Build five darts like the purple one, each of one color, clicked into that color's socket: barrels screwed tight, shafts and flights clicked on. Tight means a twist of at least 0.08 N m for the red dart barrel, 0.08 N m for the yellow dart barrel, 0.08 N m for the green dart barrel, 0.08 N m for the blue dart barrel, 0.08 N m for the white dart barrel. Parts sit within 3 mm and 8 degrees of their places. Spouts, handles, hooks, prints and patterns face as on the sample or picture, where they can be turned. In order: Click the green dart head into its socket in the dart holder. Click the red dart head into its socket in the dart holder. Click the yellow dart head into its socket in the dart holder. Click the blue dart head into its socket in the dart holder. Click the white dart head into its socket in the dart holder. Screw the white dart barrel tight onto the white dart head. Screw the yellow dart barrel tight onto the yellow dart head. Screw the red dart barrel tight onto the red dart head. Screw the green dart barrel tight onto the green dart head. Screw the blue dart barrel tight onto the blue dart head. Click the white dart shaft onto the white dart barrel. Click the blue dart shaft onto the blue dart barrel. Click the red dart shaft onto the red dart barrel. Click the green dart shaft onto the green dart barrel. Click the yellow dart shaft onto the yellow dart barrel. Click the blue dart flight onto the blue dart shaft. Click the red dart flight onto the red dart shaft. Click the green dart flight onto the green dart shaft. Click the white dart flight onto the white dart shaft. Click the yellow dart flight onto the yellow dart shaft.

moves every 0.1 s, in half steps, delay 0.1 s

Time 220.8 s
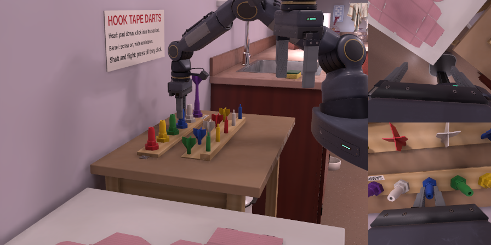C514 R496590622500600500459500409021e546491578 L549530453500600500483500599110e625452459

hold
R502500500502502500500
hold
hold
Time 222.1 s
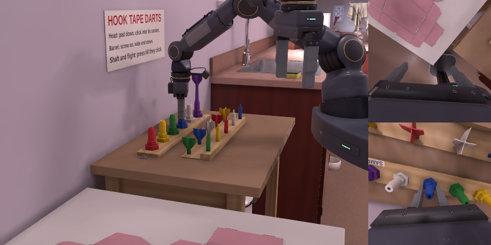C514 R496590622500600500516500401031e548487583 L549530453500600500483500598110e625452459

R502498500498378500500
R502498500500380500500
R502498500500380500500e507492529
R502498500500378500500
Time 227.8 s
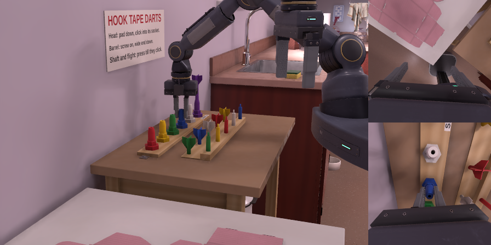C514 R496590622500600500591500459021e550485590 L549530453500600500483500598110e625452459

R502500502500624500500
R502500502500622500500
R502500502500624500500
R502500502502622500500
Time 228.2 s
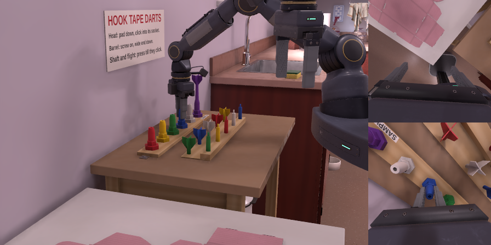C514 R496590622500600499536499407022e548487585 L549530453500600500483500599110e625452459

R502500502502620500500
R502500500502600500500
R502500500500576502500
R502500500500544502500
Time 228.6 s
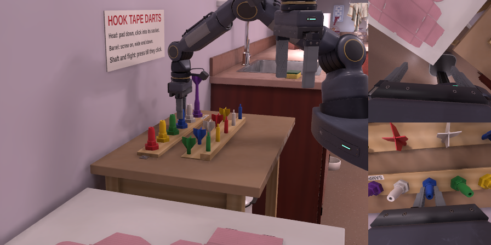C514 R496590622500600500456500410022e546491578 L549530453500600500483500598110e625452459

R502500500500518500500
hold
hold
R502500500500502500516
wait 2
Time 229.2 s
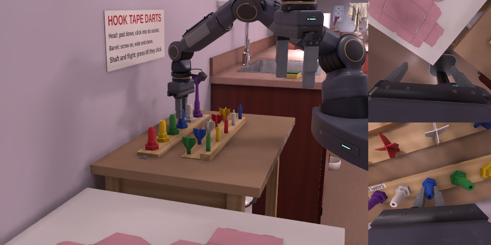C514 R496590622500600500449500414021e546492577 L549530453500600500483500598110e625452459

hold
hold
hold
hold
R502494502500498500500
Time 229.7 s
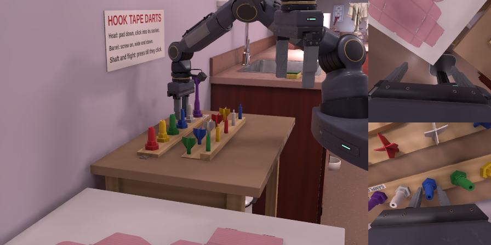C514 R496590622500600500449500414037e546492577 L549530453500600500483500598110e625452459

R502488502500492500500
R502478500500470500500
R502470500500442500500
R502464500500412500500
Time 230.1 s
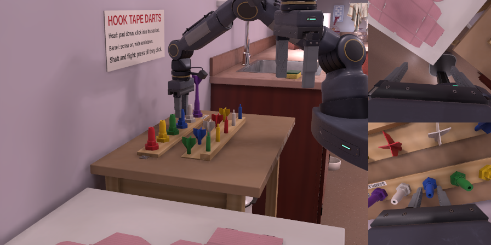C514 R496587622500600500463500407037e548488578 L549530453500600500483500598110e625452459

R504464499500394500493
R514470500500384500500e524462522
R535476500500380500500e530456525
R568486497500380500500
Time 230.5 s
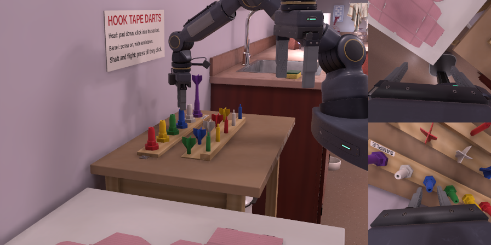C514 R498581622500600500539500408030e553480584 L549530453500600500483500599110e625452459

R599492496500378500500
R619496495500380500500
R625498494500382498500
R625500494500382498500
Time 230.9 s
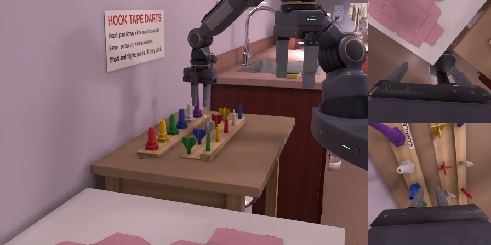C514 R515579622499600500592501461030e565468590 L549530453500600500483500598110e625452459

R617500495500388498500
R591504497500412498500
R556508497500442498500
R526506498500472500500
